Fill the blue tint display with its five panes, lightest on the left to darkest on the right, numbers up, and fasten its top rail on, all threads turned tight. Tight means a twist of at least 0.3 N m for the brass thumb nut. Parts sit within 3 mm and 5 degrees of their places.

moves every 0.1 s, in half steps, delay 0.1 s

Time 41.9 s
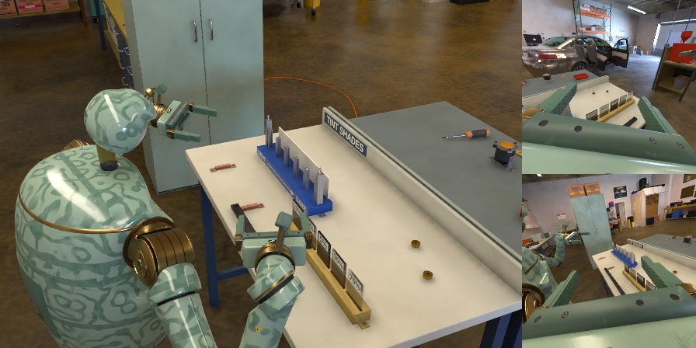C531 R503653464499507600600498501110e479716400 L461658585595507469468520408110e364709619

hold
R498494499 L498492499e494488501
R498478499e503482503 L498478499e482466504
R498462499e505466503 L497462497e478444503
R498450499e506454501 L498450499e478432503
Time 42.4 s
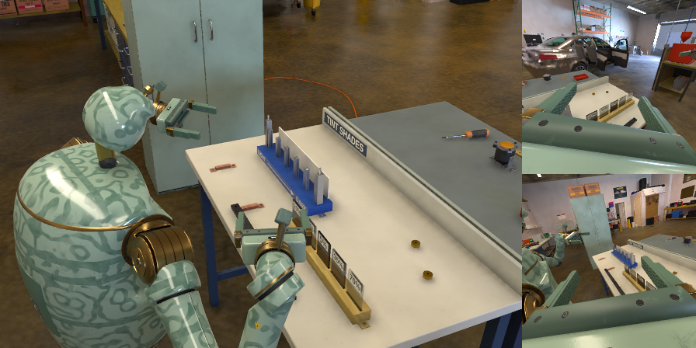C531 R503648464499507600600497501110e480712401 L461653585595507469468520408110e361702619

R498448499e504450499 L498448500e482432502
R500452500e500454498 L500452500e484438500
R502466501e492462500 L502466500e481446496
R502482501e492480502 L502484501e483464498
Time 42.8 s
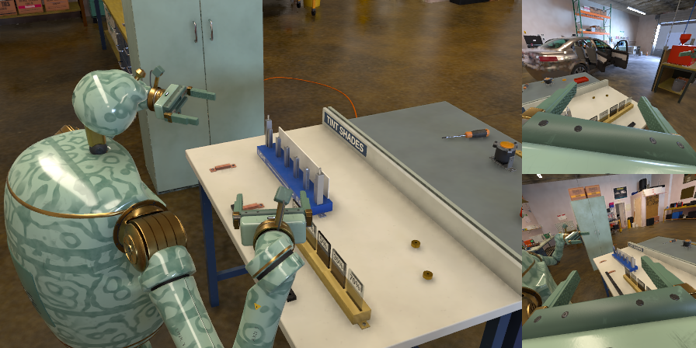C531 R503638464499507600600498501110e480702400 L461644585595507469468520407110e357688619

Le490486500
hold
hold
hold
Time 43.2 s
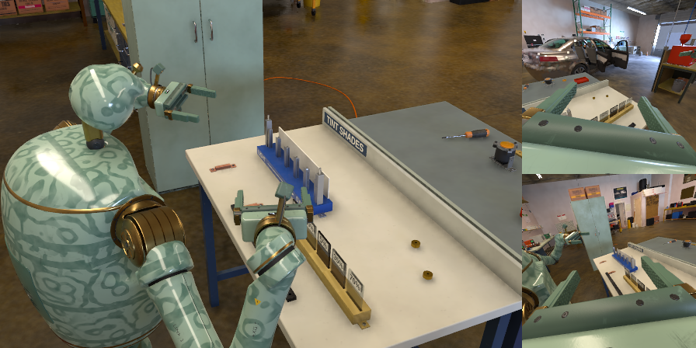C531 R503638464499507600600498501110e479701400 L461643585595507469468520407110e356687619

hold
B500502497
B500505491
B500510482
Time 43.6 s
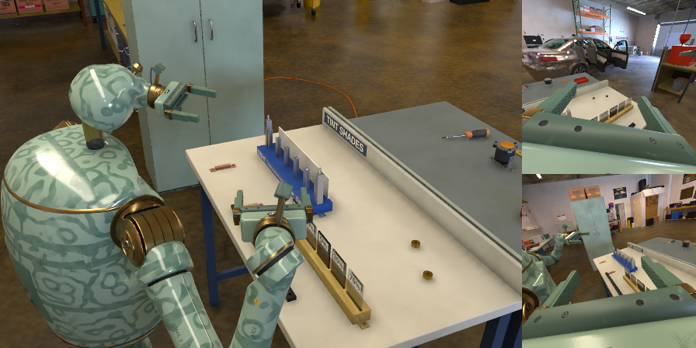C531 R502638464500507600600498500110e478701400 L461643585594507468467520408110e357687621

B501515473
B502520464
B502524456
B502528448
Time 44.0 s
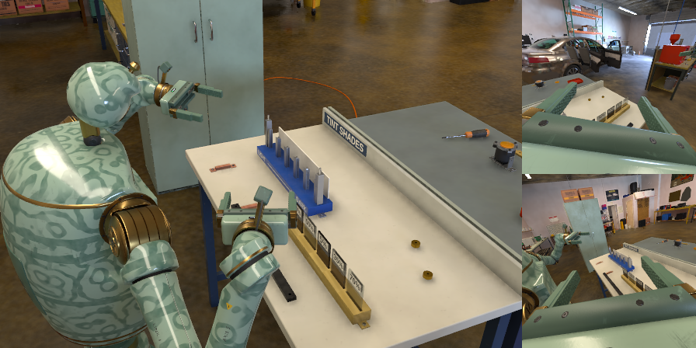C531 R496638461508507599600498492110e469701400 L465643585591507460459520411110e363687628

B502532441
B503535436
B504537432
B504541426
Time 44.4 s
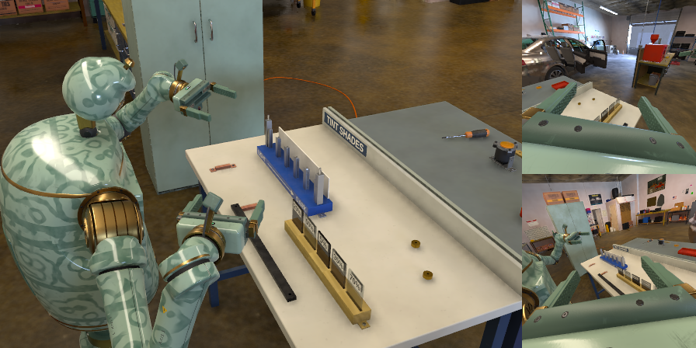C531 R479638456529507596596498471110e438701402 L474643584581507442442520421110e385687648

B504543422
B505544419
B505545416
B505545417
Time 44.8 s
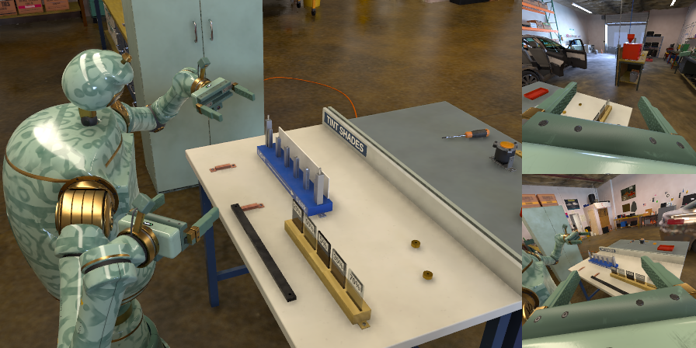C531 R459638455551507586586498449110e406701412 L485643580565507424425520437110e413687664

B505545417
R500500500 B505545417
B504544420
B504543422
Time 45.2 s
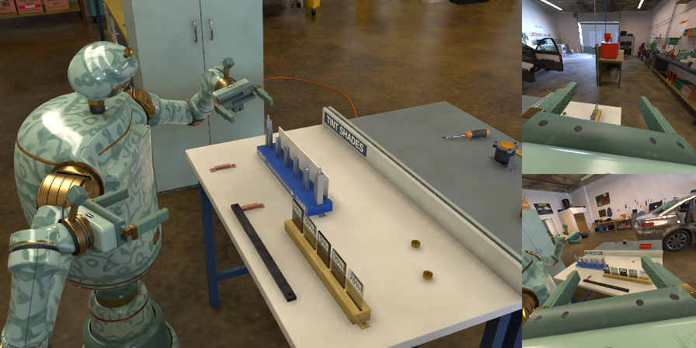C531 R441638458568507573573498432110e383701425 L493643575547507412413520455110e437687671

B504541426
B504538430
B503535436
B503532442
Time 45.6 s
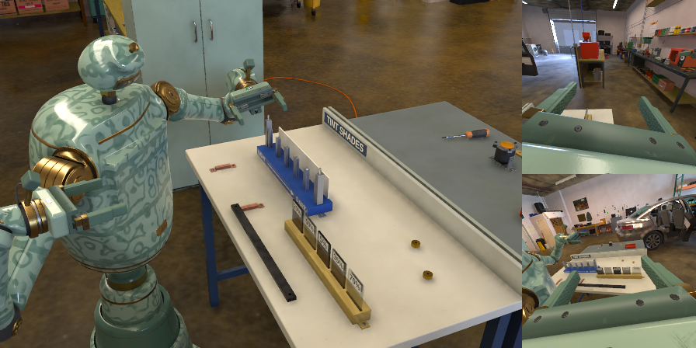C531 R422638466583507555555498417110e356701451 L501643567525507403405520477110e473687674

B502528450
B502524456
B501519464
B501514474
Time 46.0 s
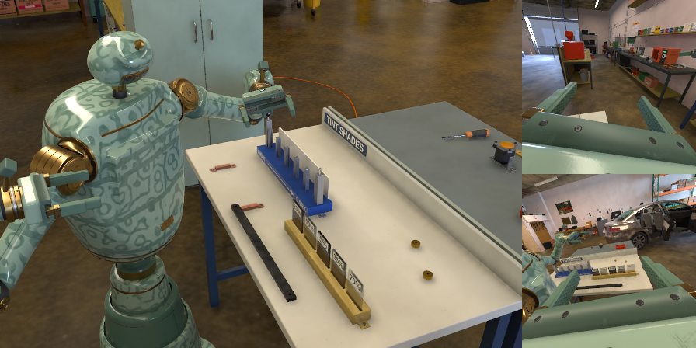C531 R414638472589507544544498410110e347701464 L504643563513507401403520489110e488687672

B500510482
B500505491
hold
hold
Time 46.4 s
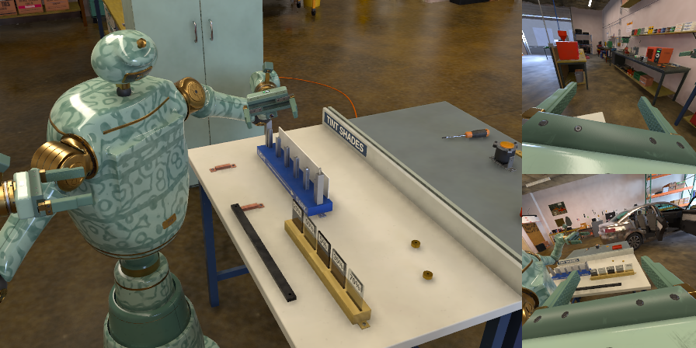C531 R411638474591507540540498409110e343701471 L505643561509507401402520493110e495687670

hold
hold
L500500500500500500460
L505508495502498501460
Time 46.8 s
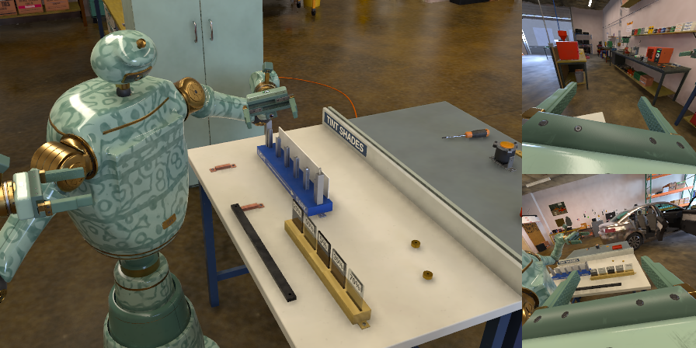C531 R411638474591507540540498409110e343701470 L505643561509507401402520493102e495687670

L513520485504498501460
L526538471509496502461
L540554458513492505500
L548566450516490507500
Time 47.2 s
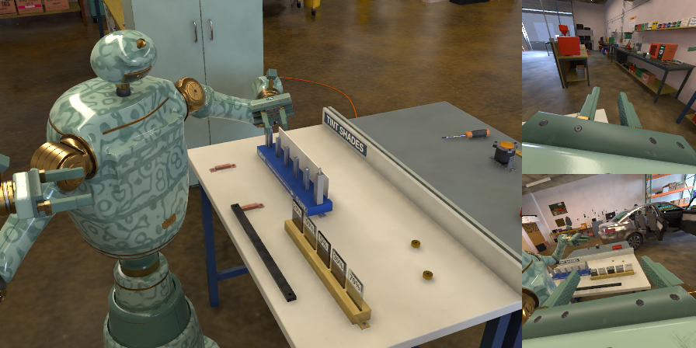C531 R411638474591507540540498409110e343701470 L511651555512514402402519491032e498688666

L552576443518488508500
L554580442521488510500
L554578442521488510500
L554578442518488508500
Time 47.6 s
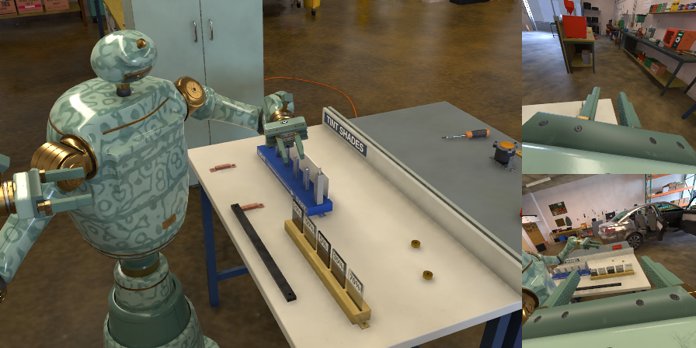C531 R411638474591507540540498409110e343701470 L522668542518528406402514485032e502691655

L554578442518488508500
L553578445519488510500
L553578445519488510500
L555578444519488510500
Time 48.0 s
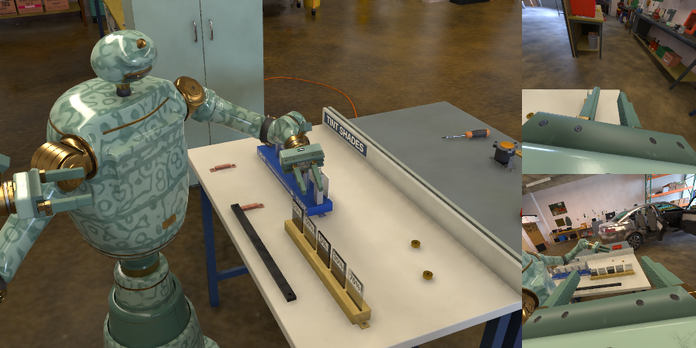C531 R411638474591507540540498409110e343701470 L534685530523542412403510479032e505693641

L554578442517488510500
L552580443517488510500
L552578443517488510500
L553576445517488512500
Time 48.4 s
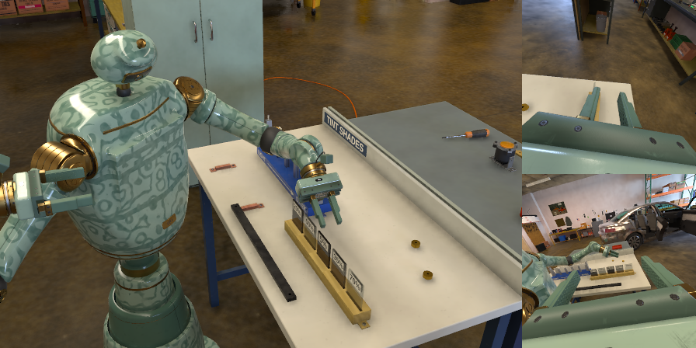C531 R411638474591507540540498409110e343701470 L545701518526554420404505472032e506694626

L551578445517488512500
L547578448517490510500
L541578454512490509500
L529574465508492506500
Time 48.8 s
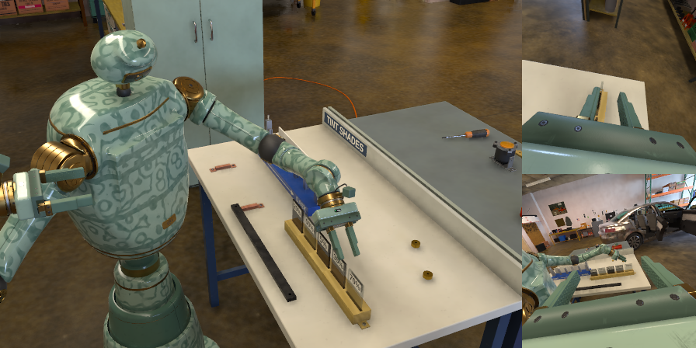C531 R411638474591507540540498409110e343701470 L555718507526565429406500466032e505692608

L517568476
L509552486502498500500
L504536491
L501516498
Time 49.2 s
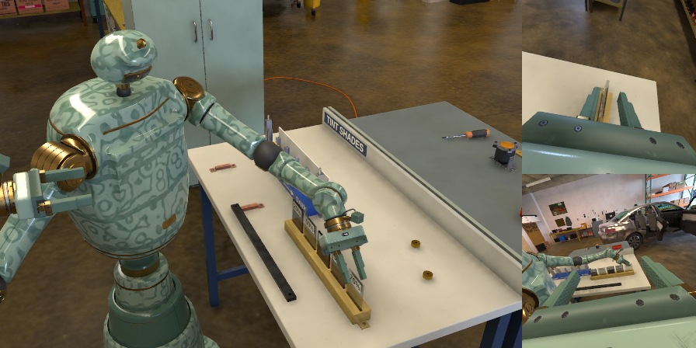C531 R411638474591507540540498409110e343701470 L558729503527567431407500464032e502692601

L500506500
hold
hold
hold
L505500505
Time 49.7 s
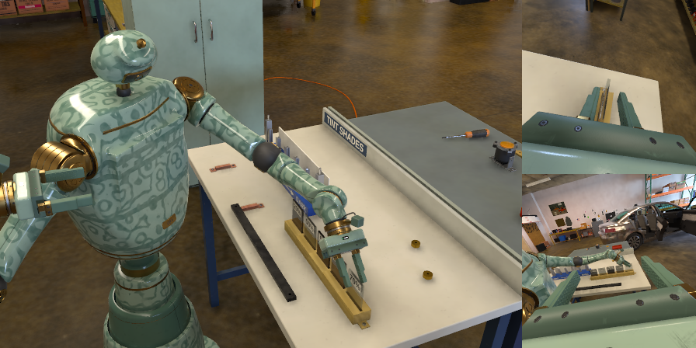C531 R411638474591507540540498409110e343701470 L558731503527567431407500464032e501693600

L508500508502498500468
L508500506
hold
hold
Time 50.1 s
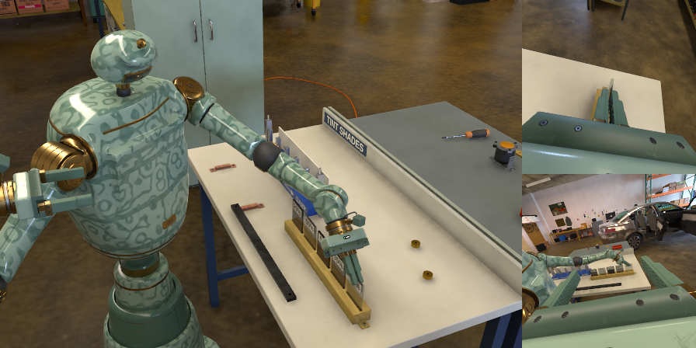C531 R411638474591507540540498409110e343701470 L559731504528567431407501463004e502692600

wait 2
L500486502
L500470502
L503442503
L508422508e517476512
